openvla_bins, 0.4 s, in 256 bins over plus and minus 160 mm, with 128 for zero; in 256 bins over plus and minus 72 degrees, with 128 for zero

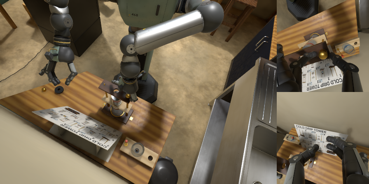R -320 -47 668, -15 93 34, -99 -15 -3, 19, tips 0 -20 144, 23 18 146, 0 18 146, -23 102 129. L -51 15 789, -9 46 88, 60 73 -32, 33, tips 0 26 145, 23 -102 129, 0 -25 146, -23 -102 129. Base. Camera 1039, 9 -46 -89

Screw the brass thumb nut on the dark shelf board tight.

128 128 128 128 128 128 40 128 128 128 128 128 128 128 128 128 128 128 128 128 128 128 136 91 57 68 128 128 128 128 128 128 128 128 128 128 128 128 128 128 128
